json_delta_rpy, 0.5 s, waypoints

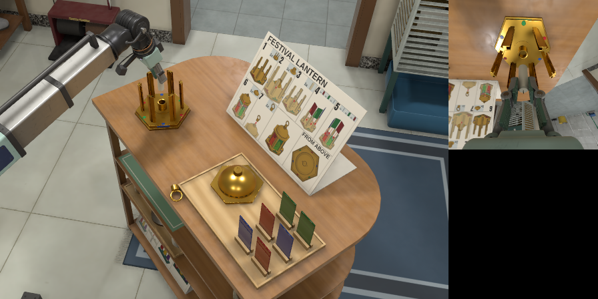R 755 -405 981, 24 -20 -95, 64 77 0, 19. Camera -423 -776 2028, 66 9 -75, 16 -99 2

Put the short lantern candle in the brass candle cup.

{"arm": {"position": {"x": 0.0, "y": -0.2, "z": -61.0}, "grip": 0.14}}
